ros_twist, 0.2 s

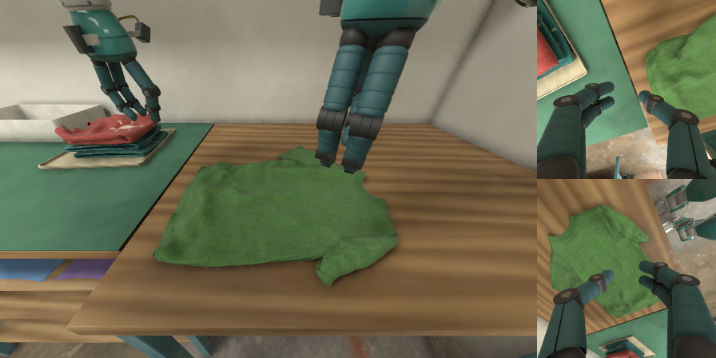R 370 -82 179, 7 0 -100, -87 49 -6, 34, tips 0 -26 145, 12 25 146, -12 25 146. L 561 247 161, 13 -5 -99, -42 -91 -1, 34, tips 0 26 146, 12 -25 147, -12 -25 146. Base. Head 0 36. Camera 196 0 259, 81 0 -58, 0 -100 0

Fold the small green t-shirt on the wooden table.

right_twist: {linear: {x: -0.019, y: 0.163, z: -0.022}, angular: {x: 0.14, y: -0.01, z: 0.12}}
right_gripper: {position: 0.034}
right_thumb: {thumb_x: 0.000, thumb_y: 0.000, thumb_z: 0.000}
right_index: {index_x: 0.000, index_y: 0.000, index_z: 0.000}
right_middle: {middle_x: 0.000, middle_y: 0.000, middle_z: 0.000}
left_twist: {linear: {x: 0.030, y: -0.059, z: -0.032}, angular: {x: 0.12, y: -0.02, z: -0.48}}
left_gripper: {position: 0.034}
left_thumb: {thumb_x: 0.000, thumb_y: 0.000, thumb_z: 0.000}
left_index: {index_x: 0.000, index_y: 0.000, index_z: 0.000}
left_middle: {middle_x: 0.000, middle_y: 0.000, middle_z: 0.000}
cmd_vel: {linear: {x: 0.000, y: 0.000}, angular: {z: 0.00}}
head: {pan: 0.00, tilt: 0.00}
